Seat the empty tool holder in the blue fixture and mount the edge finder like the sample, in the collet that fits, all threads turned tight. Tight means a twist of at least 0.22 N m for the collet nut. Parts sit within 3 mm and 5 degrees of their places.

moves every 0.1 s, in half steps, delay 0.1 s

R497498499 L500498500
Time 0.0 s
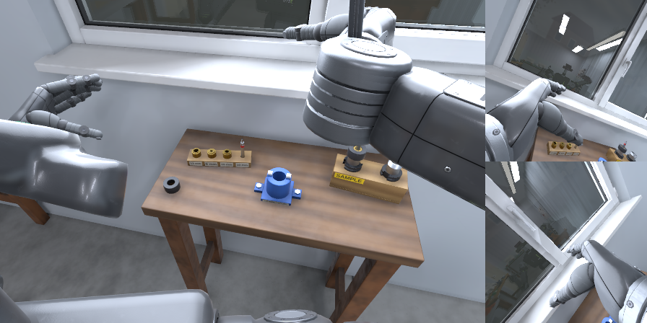C545 R533540359467523591594496535096t515488623i521606624m504606625r487607622l472604602e575538248 L432576364593520530519543412096t515512623i521394624m504394625r487393622l472396602e364647303

hold
Ri501500500r500489501l500498501
R500498500i502500500m501500500r500458494l502476507 L497500499
Ri502500500m502500500r502437467l506446496
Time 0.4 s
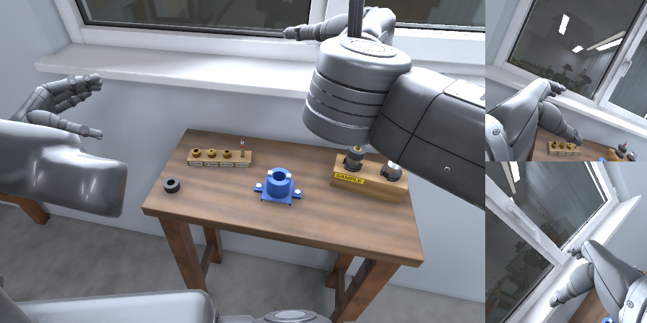C545 R532540359467523591594496535096t515488623i522605624m504606625r487590622l472597606e575538248 L432576364593520530519543412096t515512623i521394624m504394625r487393622l472396602e364647303

Rm502500500r503450448l507439468
Rr502477457l505462455
Rl501489465
Rl500500486
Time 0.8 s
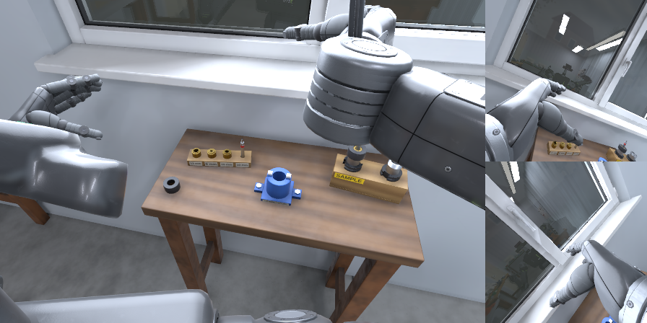C545 R533540359467523591594496535096t515488623i523606624m506606625r490539571l479538566e575538248 L432576364593520530519543412096t515512623i521394624m504394625r487393622l472396602e364647303

Ri500498501r500501495l500501494
R509510501497500499500t500506501i500491501m500494500
R524528502495498497500t500511501i500486501m500488500
R544550506490496495500t500511501i501488500m500488500 L500498500
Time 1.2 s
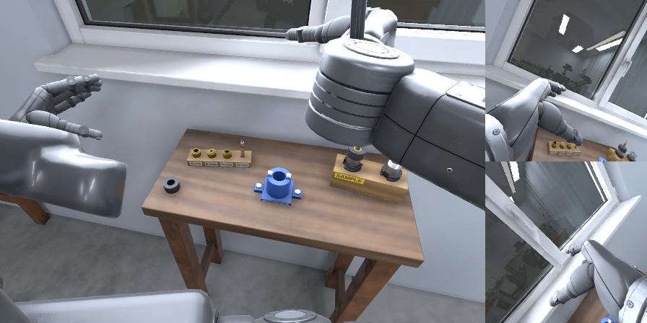C545 R535543359466525591593496536090t515494624i523596626m506600625r490540566l478539560e577541248 L432576364593520530519543412096t515512623i521394624m504394625r487393622l472396602e364647303

R560568509483494493500t500512500i501490500m500488500
R569578511478492491500t500513500i500490500m500488500e541570490
R571580512477490489500t500511500i500495500m500489500e530560482
R572580512475490489500t500506500i500496500m500495500
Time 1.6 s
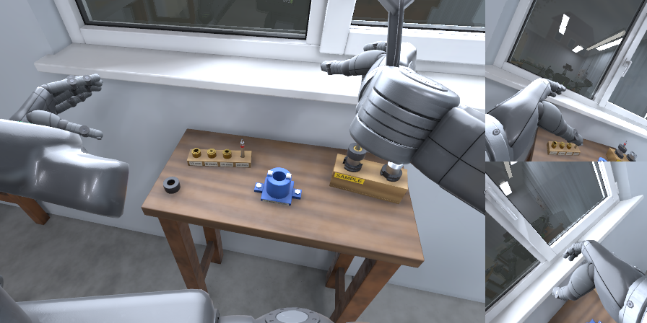C545 R548559362463539584591495542061t515509624i524584626m506585625r490540566l478539560e586555247 L432576364593520530519543412096t515512623i521394624m504394625r487393622l472396602e364647303

R569580511475492489500t500505500i500498500m500498500l501500499
R569582511475492487500t501518498i499490499m500492498r500500497l501500498
R570582512472492486500t500504500i500498500m500497500r500500499l500500499
R570582512473492488500t500496500i500502500m500501500r500500501
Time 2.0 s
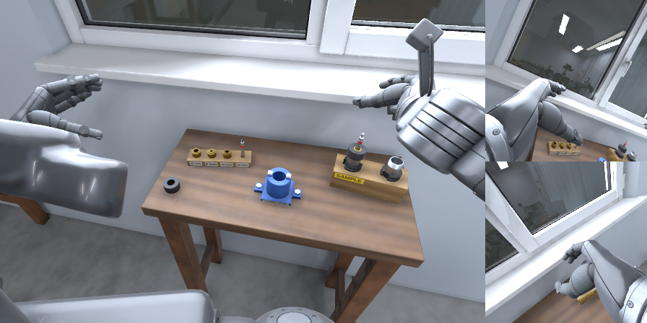C545 R563577364462556573587496549042t516521624i523577625m506578624r490540565l479539559e587558243 L432576364593520530519543412096t515512623i521394624m504394625r487393622l472396602e364647303

R570584512473490488500l500500501
R567582511475490487500r500500501
R567584511475492487500
R563584512477492489500
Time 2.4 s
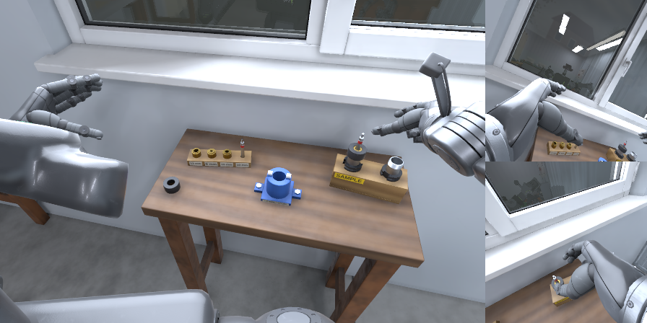C545 R578595367463572559583498556055t515512624i524582625m506582625r490540566l479539560e587558247 L432576364593520530519543412096t515512623i521394624m504394625r487393622l472396602e364647303

R559582512480492490500
R547572507485494492500
R530556502489498493500
R513530502494498496500
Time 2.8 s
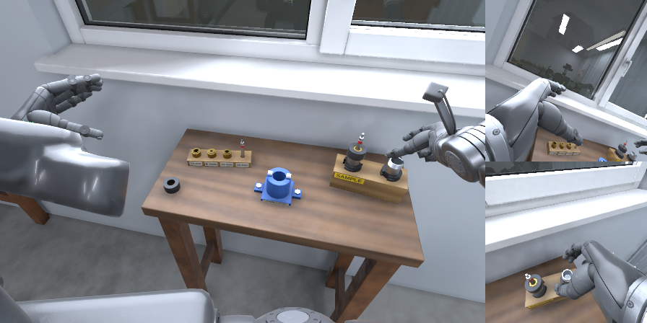C545 R588611369464580548580500559055t515512624i524582625m506582625r490540566l479539560e590560253 L432576364593520530519543412096t515512623i521394624m504394625r487393622l472396602e364647303

R502510499
hold
R497496499
hold
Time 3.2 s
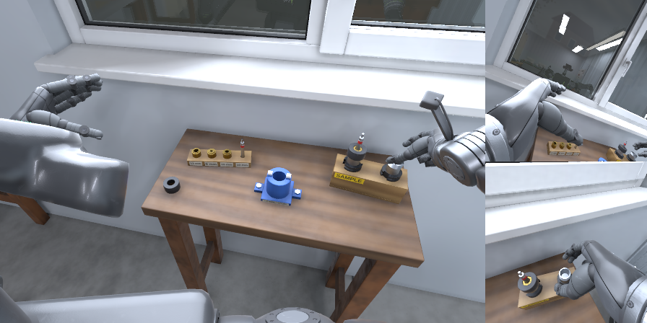C545 R588613369465581547580500560055t515512624i524582625m506582625r490540566l479539560e590561253 L432576364593520530519543412096t515512623i521394624m504394625r487393622l472396602e364647302

R500500500t500505500i500497500m500497500
R504514505500502500500i500495500m500495500
R507528508
R504536505t500506500r500500499
R501534502t500501500i500498500m500498500r500500499
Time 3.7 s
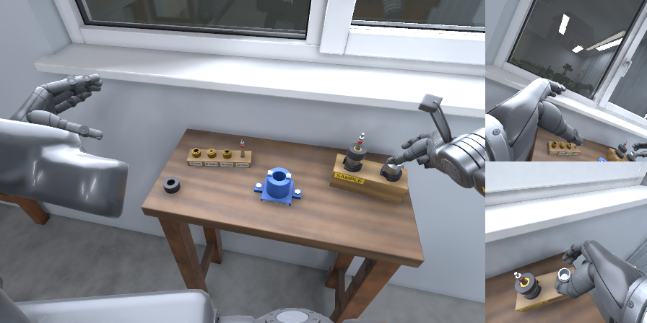C545 R590617370465581547581500559046t515517624i524577625m506577625r490540566l479539560e591563255 L432576364593520530519543412096t515512623i521394624m504394625r487393622l472396602e364647302

R497528499t500503500i500495500m500496500r501500500
R497522499t500503500i500495500m500496500r500500501
R497510499i500495500m500496500
Rt500504500i500495500m500496500
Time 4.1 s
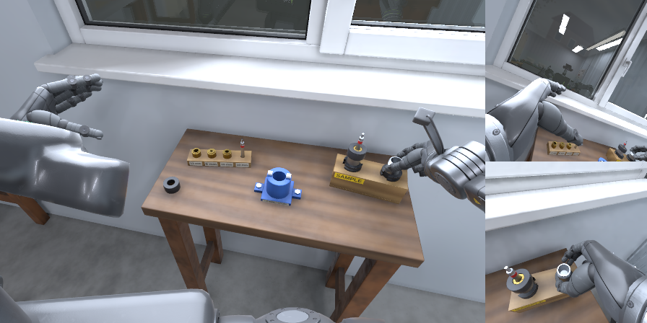C545 R590623370465581547581500559038t515521624i523573625m506573625r490540566l479539560e592564256 L432576364593520530519543412096t515512623i521394624m504394625r487393622l472396602e364647302

R499498498t500504500i500495500m500496500
Ri500495500m500496500
Rt500504500i500495500m500496500
Rt500504500i500499500m500496500
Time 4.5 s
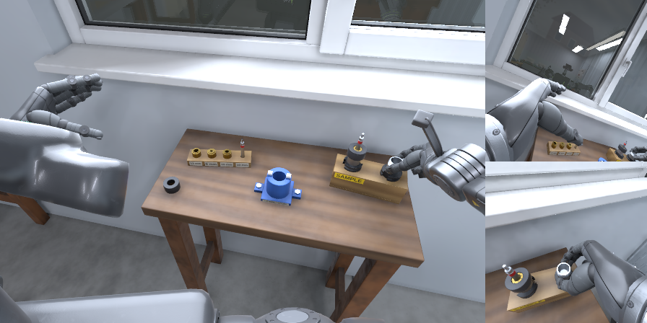C545 R590623370465581547581500559028t515524624i524567626m506568625r490540567l479539560e592564256 L432576364593520530519543412096t515512623i521394624m504394625r487393622l472396602e364647302

Rt500499500m500496500
Rt500505499i500496499m500498499r500500499
Rt501515497i499490498m500495498r500500497l500500498
Rt502524493i498487496m500491496l501500497
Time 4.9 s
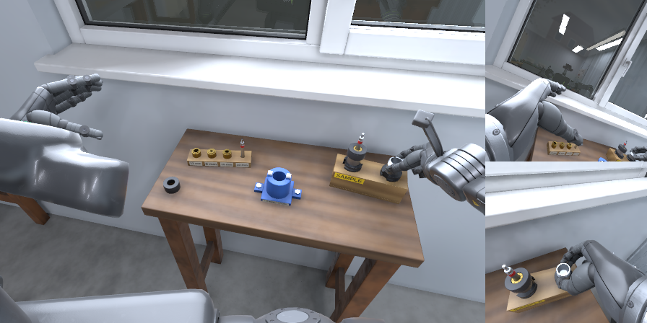C545 R590623370465581547581500559026t515525624i524566626m506566625r490540565l479539559e592564256 L432576364593520530519543412096t515512623i521394624m504394625r487393622l472396602e364647302

Rt502525492i498487496m500490496r500500497
Rt502525492i498486496m500489496r500500497l501501497
R497496499r500500497
R497494499r500500497l500500498
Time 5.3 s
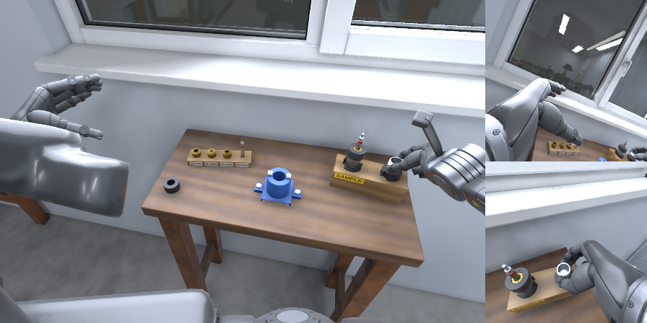C545 R590623370465581547581500559024t515527624i524565626m506566625r490540562l479540555e592564256 L432576364593520530519543412096t515512623i521394624m504394625r487393622l472396602e364647302

Rr500500497l500500498
hold
Rr500501497l500501498
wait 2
R497480499t503524492r500501499l500501499
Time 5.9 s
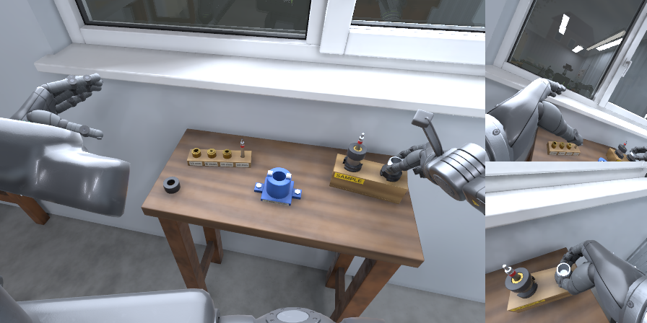C545 R590623370465581547581500559024t515527624i524565626m506566625r490541557l478541552e592564256 L432576364593520530519543412096t515512623i521394624m504394625r487393622l472396602e364647302

R497458499
R497436497500502500500
R492420494500504500500t504525492r499501499
R469420489500512500500
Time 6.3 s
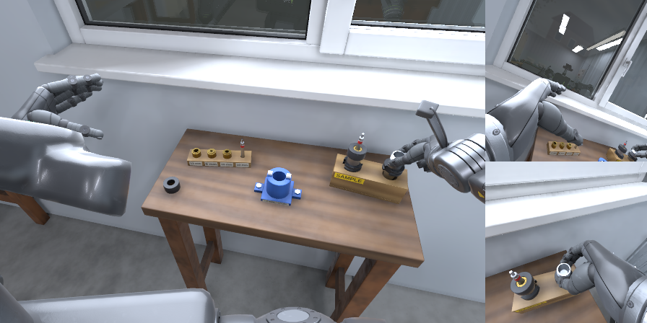C545 R590615370465581547581501558024t514527624i524565626m506566625r490541557l478541551e590561254 L432576364593520530519543412096t515512623i521394624m504394625r487393622l472396602e364647302

R439428481499518498500
R412446477497524499500
R398460479498530501500
R391472484498532501500
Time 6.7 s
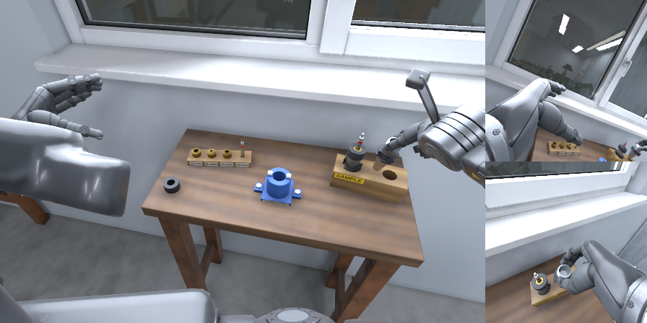C545 R577602366473582551589500546024t514527624i524565626m506566625r490542556l478542551e588555255 L432576364593520530519543412096t515512623i521394624m504394625r487393622l472396602e364647302

R392480488497532499500t505525492r500501499e491468573
R394484493497532499500e467436589
R392488500498532501500e434406600
R388492506498532501500e408396609
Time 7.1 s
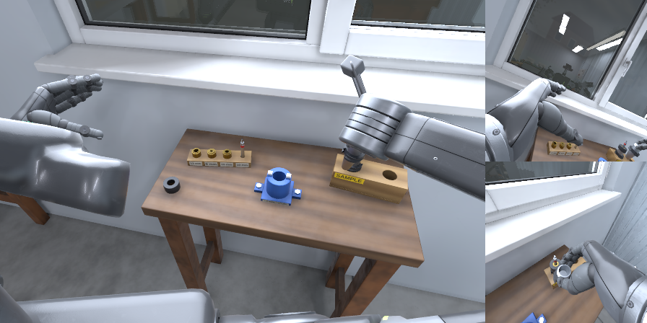C545 R555599364487583554597500524024t515527624i524565626m506566625r490543556l478542551e580542272 L433576364593520530519543412096t515512623i521394624m504394625r487393622l472396602e364647303

R386496511498532501500e404420621
R386502517498530501500e411456631
R395510521498526501500e423492629
R412516521498522501500e438512611
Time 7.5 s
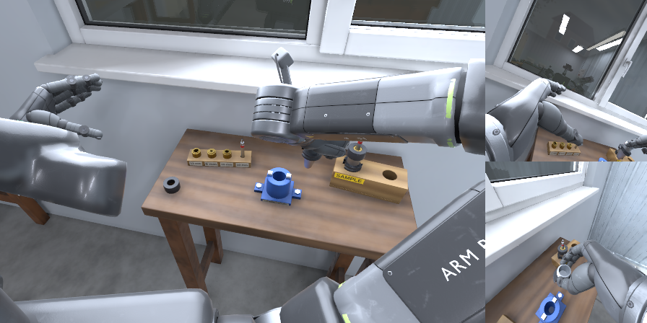C545 R532599366500584555600499501024t515527624i524565626m506566625r490543556l478542551e561531298 L432576364593520530519543412096t515512623i521394624m504394625r487393622l472396602e364647303

R440520516499516503500e457522584
R465516510501510502500e478522554
R488506502
hold
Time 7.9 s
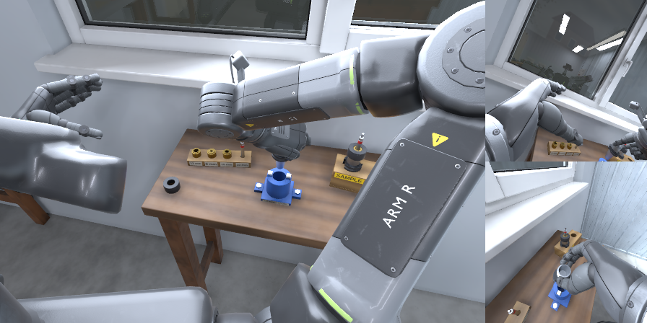C545 R521604369506584554600499491024t516527624i524565626m506566625r490543556l478542551e554535310 L432576364593520530519543412096t515512623i521394624m504394625r487393622l472396602e364647303

hold
hold
R502498499496494499500
R504500501492490496500e515516506
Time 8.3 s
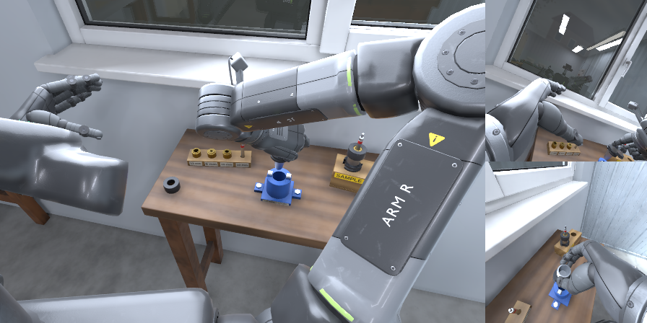C545 R521604369505584554600500491024t516527624i524565626m506566625r490543556l478542551e555535310 L432576364593520530519543412096t515512623i521394624m504394625r487393622l472396602e364647303

R504500501490488495500
R503504501490488495500e516520509
R502516499
R499530498
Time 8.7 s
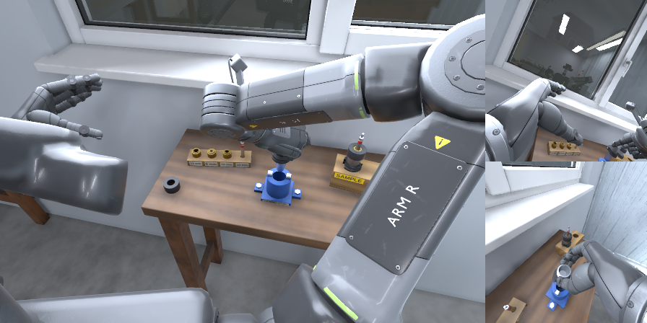C545 R522606370504588548600496500024t516527624i524565626m506566625r490543556l478542551e558539312 L432576364593520530519543412096t515512623i521394624m504394625r487393622l472396602e364647303

R499540496
R499542496e503530527
R499538496e509536527
R501528497e509530520
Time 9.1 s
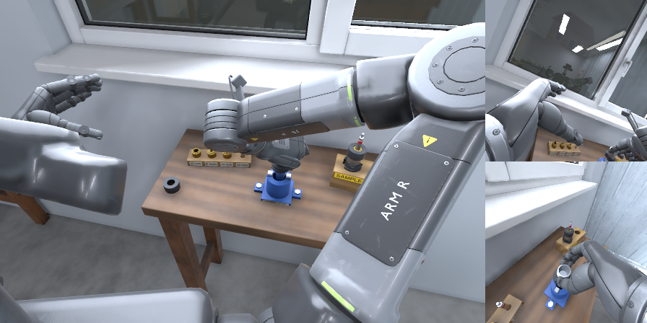C545 R522615369504588548600496500024t516527624i524565626m506566625r490543556l478542551e558544317 L432576364593520530519543412096t515512623i521394624m504394625r487393622l472396602e364647303

R499512498e505514509
hold
hold
hold
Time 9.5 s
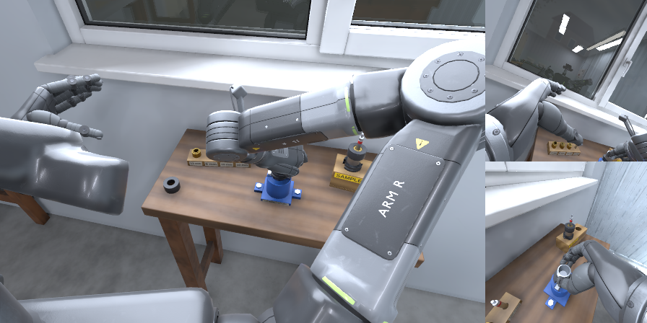C545 R522618369503588548600496500024t516526624i524565626m506566625r490543556l478542551e559546318 L432576364593520530519543412096t515512623i521394624m504394625r487393622l472396602e364647303

hold
R501498497498500501500
R501500497496502501500
R501502497
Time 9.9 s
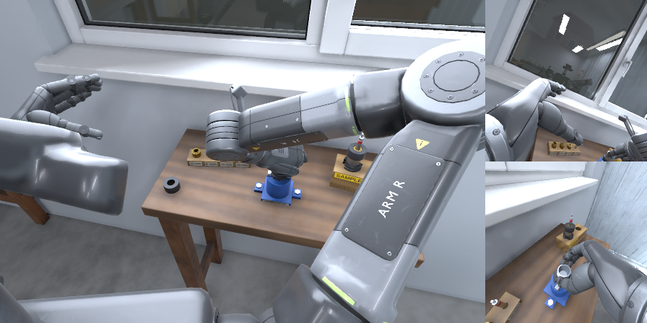C545 R522618369503588547600497499024t516527624i524565626m506566625r490543556l478542551e559546318 L432576364593520530519543412096t515512623i521394624m504394625r487393622l472396602e364647303

R499502498
R499502496
R497502497
hold
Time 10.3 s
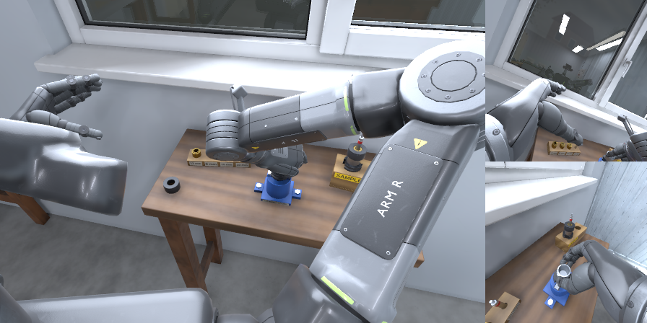C545 R522619369504588547600497499024t517526625i524565626m506566624r490543556l478542551e558546319 L432576364593520530519543412096t515512623i521394624m504394625r487393622l472396602e364647303

R496502499
hold
R497496499
R499498498
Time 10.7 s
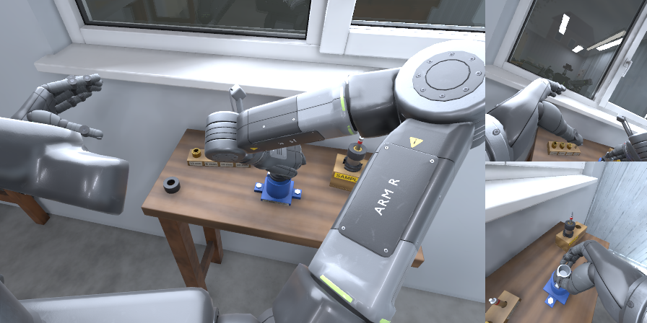C545 R522620370504589546600497499024t516526624i524565626m506566625r490543556l478542551e558546319 L432576364593520530519543412096t515512623i521394624m504394625r487393622l472396602e364647303

R501502497
R503502497
R503502497
hold
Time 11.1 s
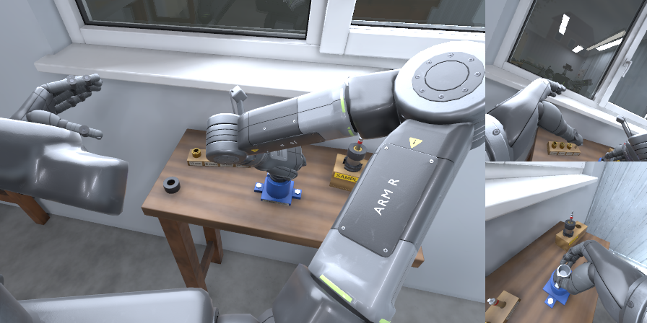C545 R522621370503588547600497499024t517526625i524565626m506566625r490543556l478542551e558547320 L432576364593520530519543412096t515512623i521394624m504394625r487393622l472396602e364647303

hold
Rt501513497i499493498m500495499
R499498498t499500500i500499500m500499500
Rt500499500i500501500m500501500
Rt500499500i500502500m500502500
R499498498t500499500i500502500m500502500
Rt500498500i500503500m500503500
Rt499492499i499509499m500508500r500499504l500499502
Rm500508500l501497503
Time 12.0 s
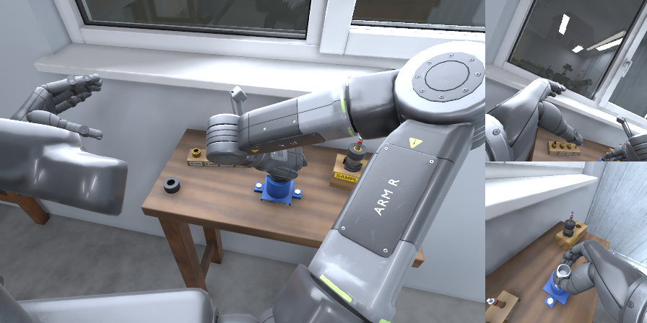C545 R522621369503589546600497499032t517523625i525569626m506569625r490543556l478542551e558547320 L432576364593520530519543412096t515512623i521394624m504394625r487393622l472396602e364647303

Rt499495499m500505500r500498507l501498505
Rt499499500i500502500l500499503
Rr500500504l500500502
Rr500500502l500500502 Li499500500m500510500r500504501
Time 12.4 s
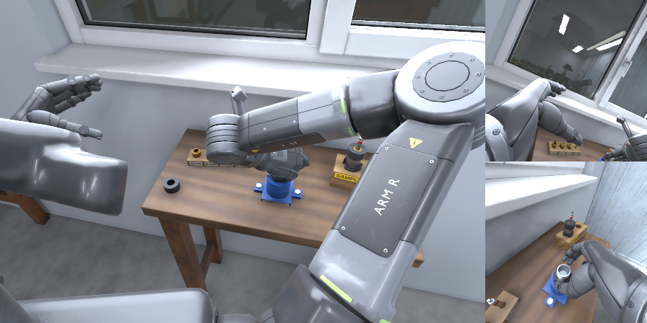C545 R522621369503589546600497499045t516517624i524576625m506576625r490540563l478539556e558547320 L432576364593520530519543412096t515512623i521394624m504394625r487393622l472396602e364647303

Rr500500502 Li497500500m500534493r500524499l501512505
Rl501500502 Li495500500m501555471r501558481l504543504
Rr500500502l501500502 Li495500500m502548457r502559455l507562480
Lm502526462r502537451l506549456
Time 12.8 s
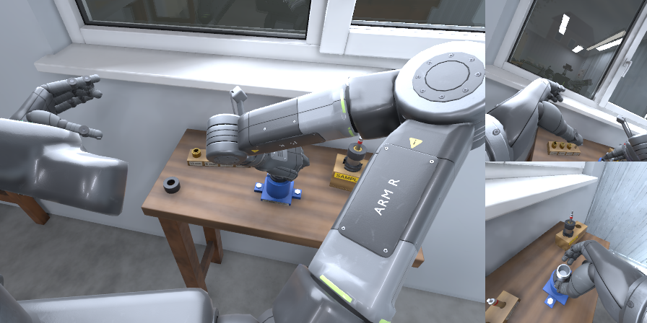C545 R522621369503589546600497499044t515517624i524576625m506576625r490541565l479539558e558547320 L432576364593520530519543412079t515512623i517395624m505442607r487438613l474426609e364647303

Lm501507480r502511468l503521457
Lm500502493r501501489l500502479
Lm500501495l501500495
Lr500499495l500499496
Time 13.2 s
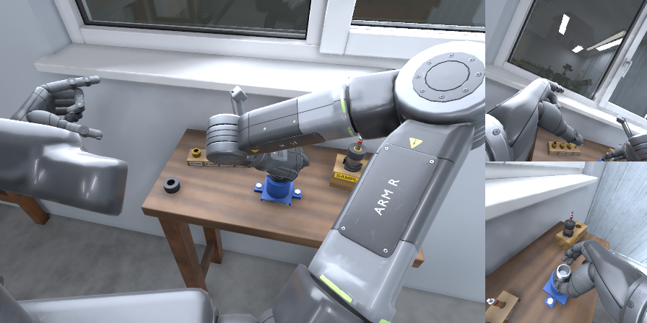C545 R522621369503589546600497499044t515517624i524576625m506576625r490541566l479539559e558547320 L432576364593520530519543412072t515512623i515395624m506456578r490461570l478462563e364647303

Lr500499496
Lr500500498l500500498
Lr500500499
hold
Ll500500499
hold
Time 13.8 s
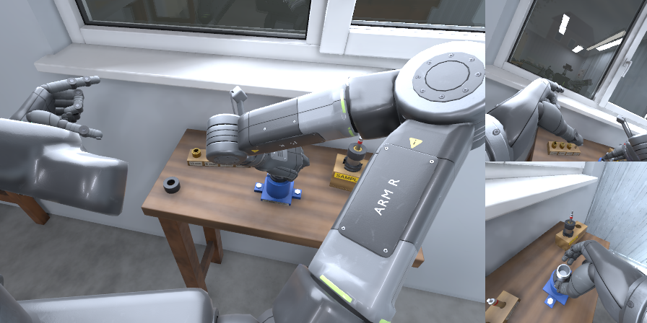C545 R522621369503589546600497499044t515517624i524576625m506576625r490541566l479539559e558547320 L432576364593520530519543412072t515512623i515395624m506457575r490460566l479461559e364647303

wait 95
R501476497500498500500t500496500i500505500m500505500 L515510508499504504500t500496501i500510502
R504452494503492501500t500492500i500508500m500508500 L532524519496508508500t500490502i500516502
R517442488503480503500 L550540530494512513500t500489501i500516501
R530446477506470504500m500504500 L565550535491516518500t500487500i500511500
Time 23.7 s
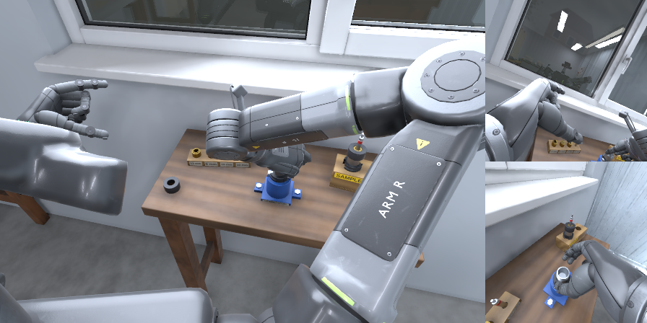C545 R522615369501588547600497503055t515512624i524582625m506582625r490541566l479539559e563545313 L436580367594524526514542410059t515505625i515407626m506457575r490460566l479461559e365646305

R543456471506466506500e595536411 L573554541489520523500t500490500i500511500
R546466468508464506500 L574556545487520525500t500489500i500511500
R547476470508464506500 L570556544488522527500t500488500i500504500
R546482468508462504500 L569558542488522527500t500490500i500503500
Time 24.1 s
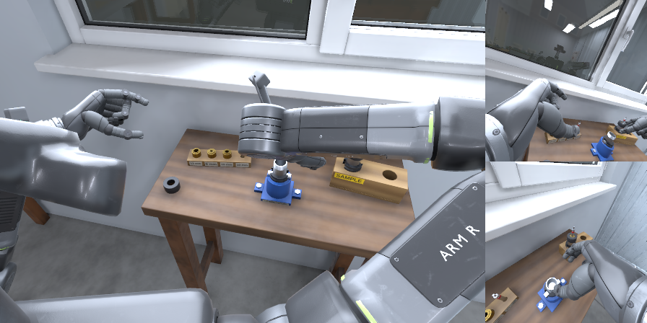C545 R531606364485585550596501528060t515509624i524584625m506584625r490541566l479539559e583556294 L451592376591540510495535406038t515492625i515421626m506457575r490460566l479461559e370641313

R544484468506462504500 L567554543487522525500t500491499i501512498m500500498r500500499
R544488466506462506500 L569556542487522525500t500501500i500502500m500499500r499500500
R544490468508464506500 L567556543488522527500t500501500i500501500
R544492468508464506500 L569560542488522527500t500501500i499495500m500500501r500500501
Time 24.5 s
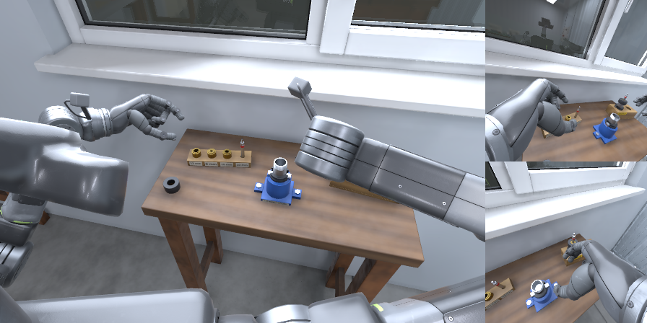C545 R540604357468582547585503552060t515509624i524584625m506584625r490541566l479539559e596588276 L465605385582556491474523406028t515484624i515427625m506456574r490460566l479461559e379633323

R545492470508464504500 L569560542489522525500i500498500e552448548
R546494468506462504500 L567562541489520525500t500499500e557446544
R546494468506462504500 L560562541491518522500e569452536
R548492467508464506500 L556558534492516520500
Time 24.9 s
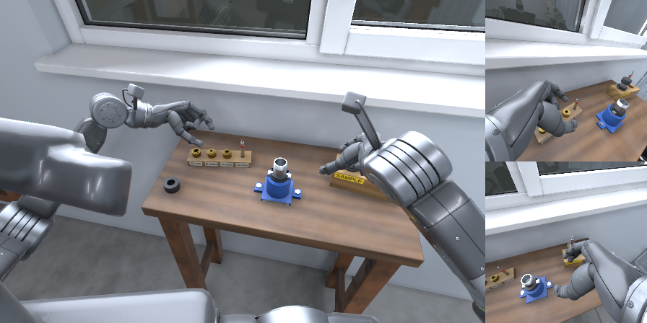C545 R549602351453578541568503573060t515509624i524584625m506584625r490541566l479539559e591620268 L479619393567569473456508411029t515484624i515423625m506457575r490460566l478461559e391623332

R551492464508464506500 L542550524494512515500
R551494462508464504500 L523538513497506509500
R545494466507470502500 L508522506
R535496473505476503500
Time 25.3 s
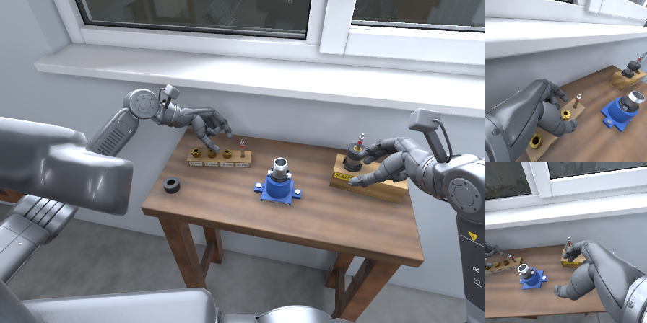C545 R560601344441574532548501588060t515509624i524584625m506584625r490541566l479539559e585632265 L486629398558573465448500414029t515484624i515423625m506457575r490460566l478461559e401620335

R518496484 L497498499500500500500
R506496494500496500500
R499496498
R497498499
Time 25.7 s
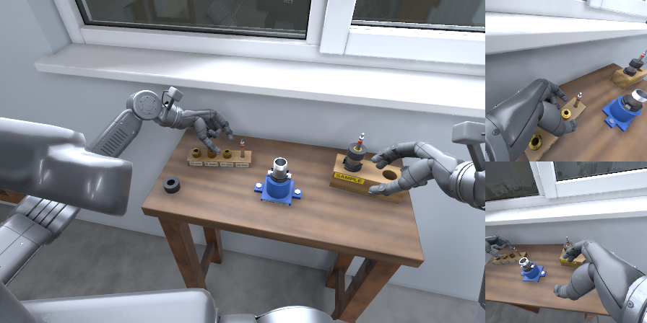C545 R564601342438573528541500591060t515509624i524584625m506584625r490541566l479539559e585633265 L486629398558573465448500414029t515484624i515423625m506457575r490460566l478461559e401619335

hold
L497496497
L497498499t500497500i500502500
L501510504t500495500i500505500
L504524507t500499500i500501500
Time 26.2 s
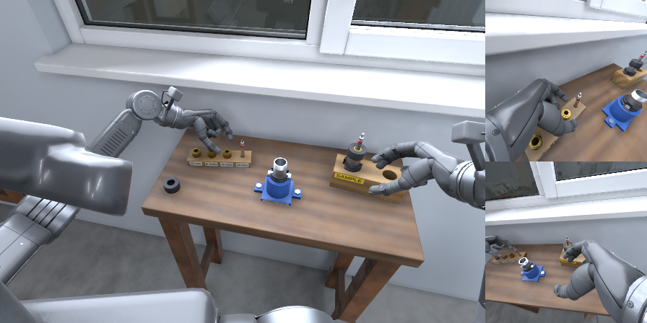C545 R563601342438573528541500591060t515509624i524584625m506584625r490541566l479539559e585633265 L486630398558573465448500414027t515482624i515424625m506457575r490460566l478461559e401620335

L504530505t500495499i500505499m500500499r500500499
L501530502t500499500i500502500m500499500r500499500
L498526501t500496500i500504500r500499500
L497520499r500500501
